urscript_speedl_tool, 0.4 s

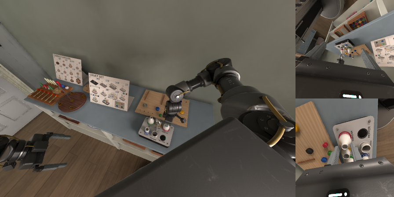R 144 669 335, -1 100 1, -39 1 -92, 36. L -375 496 114, 54 82 19, -33 0 94, 110. Base. Camera 815, 0 76 65, 100 0 0

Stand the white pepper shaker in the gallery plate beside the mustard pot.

speedl(in_tool([0.009, -0.130, -0.048, 0.01, -0.15, 0.30]), a=5) # right
rq_move(165) # right
speedl(in_tool([0.000, 0.000, 0.000, 0.00, 0.00, 0.00]), a=5) # left
rq_move(0) # left
set_base([0.000, 0.000, 0.000])
